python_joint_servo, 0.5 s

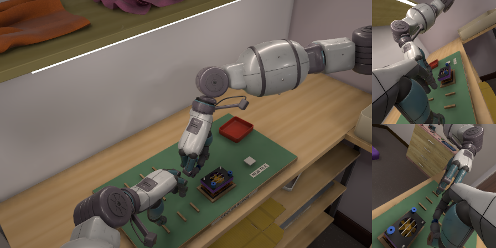R joints 93 32 -88 93 104 -60 -53, 646 37 90, -1 -1 -100, -27 96 -1, 1, tips 24 43 133, 27 72 135, 9 56 79. L joints 51 61 -45 113 100 -43 -46, 595 172 95, 11 -32 -94, -31 89 -34, 62, tips 21 -17 153, 33 -99 154, 9 -99 154. Torso joints 501. Base. Camera 135 471 799, 61 -48 -63, -64 -77 -3
right.servo_j([1.628, 0.557, -1.531, 1.619, 1.823, -1.048, -0.931])
right.gripper.move(0.001)
right.move_thumb(0.024, 0.043, 0.133)
right.move_index(0.027, 0.072, 0.135)
right.move_middle(0.009, 0.056, 0.079)
left.servo_j([0.881, 1.069, -0.793, 1.971, 1.754, -0.749, -0.810])
left.gripper.move(0.062)
left.move_thumb(0.021, -0.017, 0.153)
left.move_index(0.033, -0.099, 0.154)
left.move_middle(0.009, -0.099, 0.154)
torso.move(0.501)
base.move(0.000, 0.000, 0.000)

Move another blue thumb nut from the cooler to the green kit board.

right.servo_j([1.654, 0.619, -1.605, 1.751, 1.353, -0.779, -0.054])
right.gripper.move(0.000)
right.move_thumb(0.025, 0.046, 0.132)
right.move_index(0.028, 0.069, 0.134)
right.move_middle(0.009, 0.056, 0.078)
left.servo_j([0.880, 1.069, -0.794, 1.969, 1.753, -0.749, -0.811])
left.move_thumb(0.022, -0.017, 0.153)
left.move_index(0.034, -0.099, 0.154)
torso.move(0.502)
